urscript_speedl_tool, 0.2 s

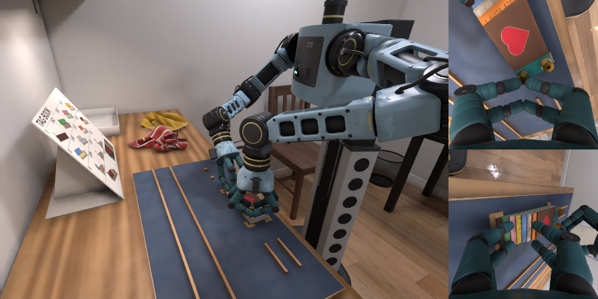R 43 396 588, 29 72 -63, 30 -70 -65, 28, tips 19 -22 131, 19 22 131, -19 22 131, -19 -23 131. L 77 390 450, -1 100 -5, 99 0 -11, 4, tips 19 10 109, 19 -10 108, -19 -5 107, -19 6 107. Base. Camera 440, 1 43 90, 100 -2 0

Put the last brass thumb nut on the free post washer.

speedl(in_tool([0.000, 0.000, 0.000, 0.00, 0.00, 0.00]), a=5) # right
rq_move(184) # right
set_thumb([0.000, 0.000, 0.000]) # right
set_index([0.000, 0.000, 0.000]) # right
set_middle([0.000, 0.000, 0.000]) # right
set_ring([0.000, 0.000, 0.000]) # right
speedl(in_tool([0.000, 0.000, 0.000, 0.00, 0.00, 0.00]), a=5) # left
rq_move(255) # left
set_thumb([0.000, 0.000, 0.000]) # left
set_index([0.000, 0.000, 0.000]) # left
set_middle([0.000, 0.000, 0.000]) # left
set_ring([0.000, 0.000, 0.000]) # left
set_base([0.000, 0.000, 0.00])
